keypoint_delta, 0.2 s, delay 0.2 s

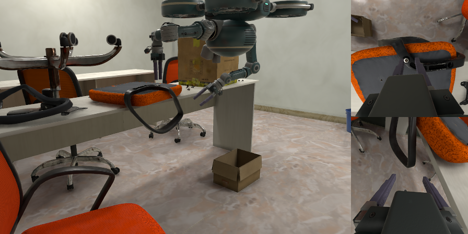R 141 351 1751, -78 60 -15, -42 -34 84, 76. L -101 181 1599, 1 100 -4, -54 -3 -84, 30. Camera 1075, 0 25 97, 100 1 0

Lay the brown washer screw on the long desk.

R429516476506498491491487478 L498499510497502510498498510
